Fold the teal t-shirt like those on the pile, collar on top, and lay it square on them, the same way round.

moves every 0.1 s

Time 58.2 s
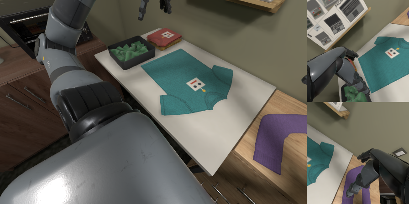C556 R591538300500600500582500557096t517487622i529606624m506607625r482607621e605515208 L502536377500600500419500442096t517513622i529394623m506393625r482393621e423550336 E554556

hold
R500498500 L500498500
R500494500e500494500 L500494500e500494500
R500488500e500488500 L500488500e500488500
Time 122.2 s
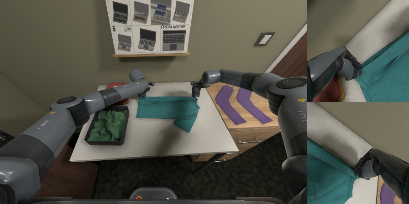C549 R574644392499598480505520598000t516542624i524551624m506550626r487548621e592552302 L482644396499598479496479402000t514462623i524451624m506450626r487453621e433573307 E500549

R501511504 L500509505
R500509503 L500509503
R500507503 L500507503
Re499509499 L500504501
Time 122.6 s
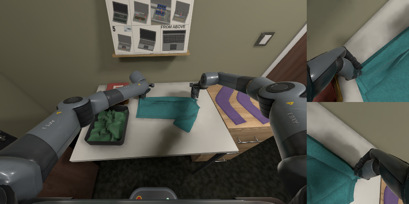C549 R574649394499598480505520598000t516542624i524551624m506550626r487548621e589557303 L482649398499598479496479402000t514462623i524451624m506450626r487453621e437574307 E500549

R500501500 L499501500501500500500
L500500500
L500500500
B501500500
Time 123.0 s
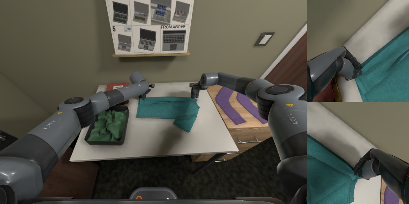C549 R574649394499598480505520598000t516542624i524551624m506550626r487548621e589558302 L482649398499598480496480402000t514462623i524451624m506450626r487453621e437574307 E500549

B509500500
B522500500
B532500500
B532500500
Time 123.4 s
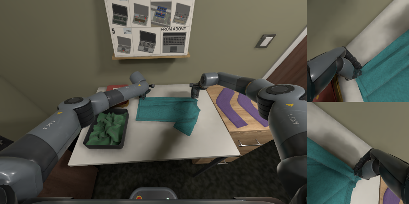C549 R574648395499598481505519598000t516542624i524551624m506550626r487548621e590558304 L482648399499598481496481402000t514462623i524451624m506450626r487453621e437575309 E500549

B524500500
hold
hold
hold
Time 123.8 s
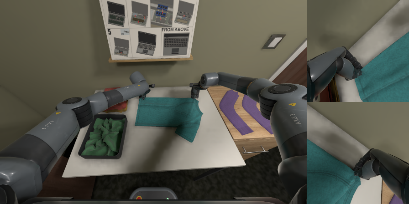C550 R574651390499598479505521598000t516542624i524551624m506550626r487548621e591556295 L482651394499598479496479402000t514462623i524451624m506450626r487453621e434574301 E500549

hold
hold
hold
hold
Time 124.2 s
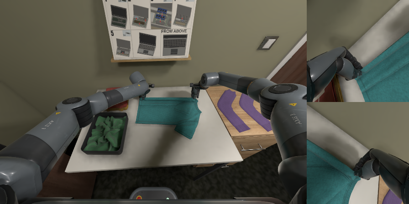C548 R574647395499598481505519598000t516542624i524551624m506550626r487548621e590558305 L482647399499598481496481402000t514462623i524451624m506450626r487453621e436575310 E500549

hold
hold
hold
hold
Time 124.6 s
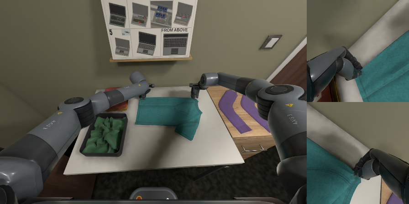C549 R574649394499598480505520598000t516542624i524551624m506550626r487548621e589558302 L482649398499598480496480402000t514462623i524451624m506450626r487453621e437574307 E500549

R500499499501500500500 L499499499501500500500
R500502503502500500500 L499502504502500500500
R500502505502500500500 L500502505502500500500
R501500504503500500500 L500500503503500500500
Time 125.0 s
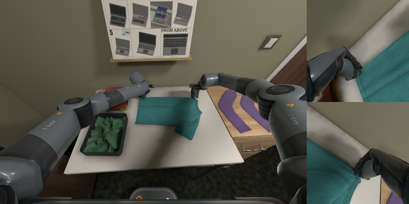C549 R574649394499598482505518598000t516542624i524551624m506550626r487548621e590558301 L482649399499598482496482402000t514462623i524451624m506450626r487453621e436575307 E500549

R501499502504500500500 L500499501504500500500
R501498502504500500500 L500499501504500500500
R501499503504500500500 L501500503504500500500
R501501504504500500500 L501501504504500499500
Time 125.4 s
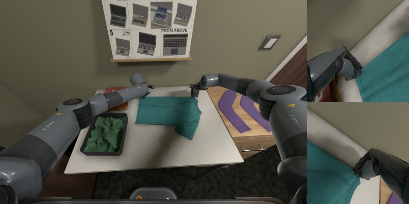C549 R575649397499599488505512599000t516542624i524551624m506550626r487548621e591558302 L482649401499599488496488401000t514462623i524451624m506450626r487453621e435576307 E500549

R501501504504500500500 L501501504504500499500
R501500504504500500500 L500500504504500500500
R500499503504500499500 L500499503504500500500
R500499503504500499500 L500500502504500500500
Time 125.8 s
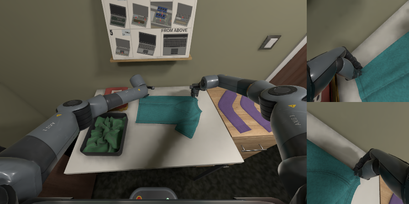C549 R575649398500600493505507600000t516542624i524551624m506550626r487548621e591558301 L483649402500600494496494400000t514462623i524451624m506450626r487453621e435577306 E500549

R500499503503500500500 L499500502503500500500
R500500502502500500500 L499500502502500500500
hold
hold
